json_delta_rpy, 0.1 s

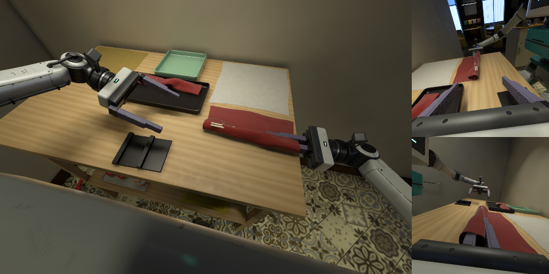R 465 -100 19, -1 100 0, 100 1 0, 16. L 442 216 81, 1 -91 -41, -100 -1 0, 128. Base. Head 14 54. Camera 141 18 423, 56 14 -81, 25 -97 0

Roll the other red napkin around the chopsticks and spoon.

{"right": {"grip": 0.08}}
